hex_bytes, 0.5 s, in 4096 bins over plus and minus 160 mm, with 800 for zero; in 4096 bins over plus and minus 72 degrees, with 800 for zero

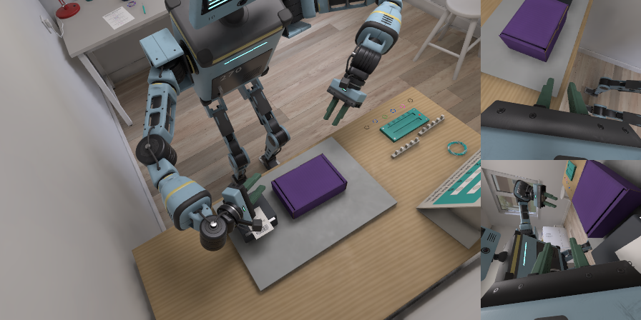R -83 802 451, 55 26 79, 17 90 -41, 34. L 166 849 699, -50 76 -42, -61 4 79, 28. Base. Camera 975, -14 82 55, 99 17 0

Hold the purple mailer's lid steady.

800800800800800800B03800800800800800800BED94F5FE826
